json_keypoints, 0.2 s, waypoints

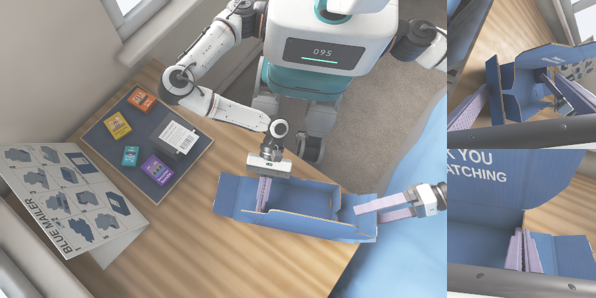R 552 -83 48, 82 1 -57, 1 -100 0, 2. L 528 197 123, 36 -79 -50, 1 -53 85, 128. Base. Camera 712 -121 932, -35 -12 -93, -21 98 -5
{"right": {"points": [453.9, -83.5, 116.9, 552.1, -72.0, 48.0, 552.2, -93.8, 48.0]}, "left": {"points": [485.0, 291.9, 182.5, 528.3, 157.8, 185.1, 527.3, 236.7, 60.0]}, "base": [0.0, 0.0, 0.000]}

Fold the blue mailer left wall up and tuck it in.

{"right": {"points": [455.3, -83.9, 112.8, 551.7, -73.4, 41.4, 551.9, -93.4, 41.5]}, "left": {"points": [486.0, 303.6, 151.2, 529.3, 169.5, 154.2, 528.1, 247.8, 28.8]}}
